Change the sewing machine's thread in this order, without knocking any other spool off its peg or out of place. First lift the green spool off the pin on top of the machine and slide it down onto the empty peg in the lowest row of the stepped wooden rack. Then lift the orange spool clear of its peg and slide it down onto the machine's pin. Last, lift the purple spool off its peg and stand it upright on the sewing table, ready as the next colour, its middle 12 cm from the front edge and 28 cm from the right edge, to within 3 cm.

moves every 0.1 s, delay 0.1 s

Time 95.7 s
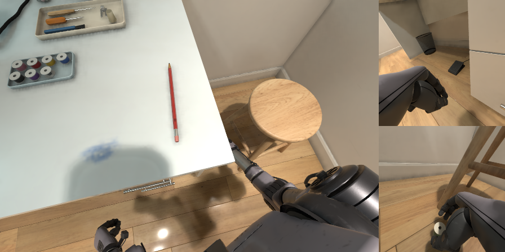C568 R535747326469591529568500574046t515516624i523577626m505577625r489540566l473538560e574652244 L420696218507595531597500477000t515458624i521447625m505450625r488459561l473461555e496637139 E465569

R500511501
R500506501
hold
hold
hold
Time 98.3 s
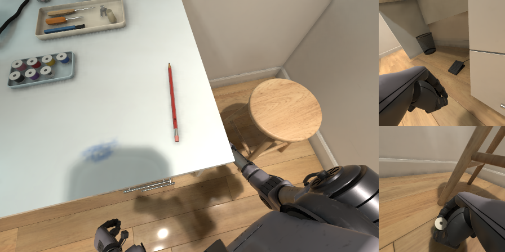C568 R535750326469591529568500574022t514527624i522563626m505564625r489540559l473538554e572652245 L420696218507595531597500477000t515458624i521447625m505450625r488459561l473461555e496637139 E465569

R500480499i499492498l500501498
R501474495t502513497l500501498
R502473490t502514496m500494498r500501499
R503476483i499491497l500501499
R503480479r500502499
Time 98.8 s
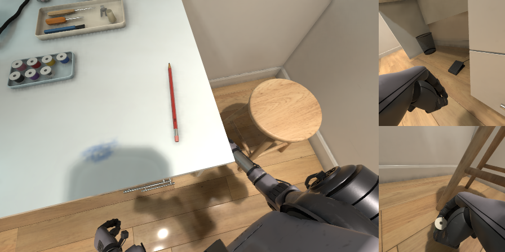C568 R536738323469591529568500574021t515527624i522563626m505564625r488542556l473539552e581650236 L420696218507595531597500477000t515458624i521447625m505450625r488459561l473461555e496637139 E465569

R501485480l500501499
R501489484
R501494491t502512498i499493498m500495499
Rt501510498i499494498m500496499
hold
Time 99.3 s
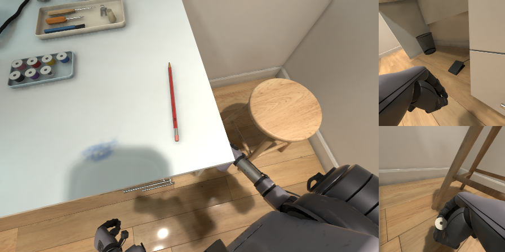C568 R536732314469591529568500574021t515527624i522562626m505564625r488543555l472540551e584648229 L420696218507595531597500477000t515458624i521447625m505450625r488459561l473461555e496637139 E465569

hold
hold
R500498500 L500498499
R500495500e501495500 L500495500e500496500
R500492500e500491500 L500491500e500491500
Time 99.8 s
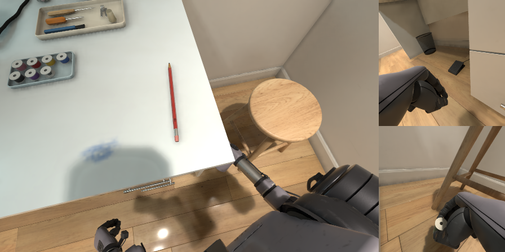C568 R536731315469591529568500574022t514526624i522562625m505564625r488543555l472540551e584648229 L420695218507595531597500477000t515458624i521447625m505450625r488459561l473461555e496636139 E465569

R500488500e500487501 L500488501e500487500
R500485500e500484500 L500485500e500484500
R500481500e501481500 L500481500e500481500
R500478500e501479500 L500478500e500479500
R500475500e502478500 L500476500e500478500
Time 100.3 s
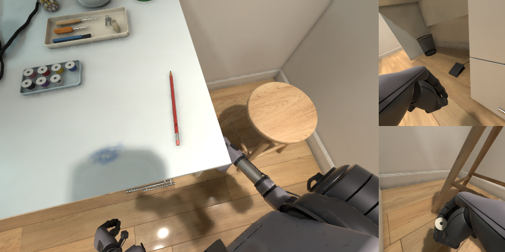C568 R536731315469591529568500574022t514526624i522562625m505564625r488543555l472540551e584648229 L420695218507595531597500477000t515458624i521447625m505450625r488459561l473461555e496637139 E465569

R500475500e503478499 L500475500e501479500
R500478500e502479500 L500477500e500480500
R500478500e501479500 L500478500e500479500
R500480500e501479500 L500480500e500479500
R500479500e501479500 L500479500e500479500
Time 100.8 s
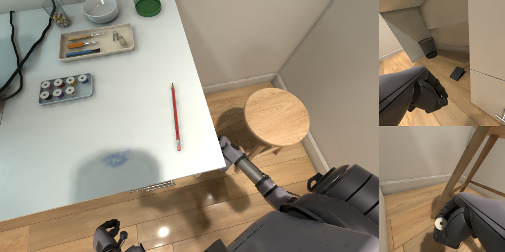C568 R536730315469591529568500574022t514526624i522562625m505564625r488543555l472540551e585648229 L420694218507595531597500477000t515458624i521447625m505450625r488459561l473461555e497637139 E465569

R500481500e500480501 L500481500e500480500
R500480500e500480500 L500480500e500480500
R500481500e500480500 L500481500e500480500
R500479500e501479500 L500479500e500479500
R500479500e500479501 L500480500e500479500
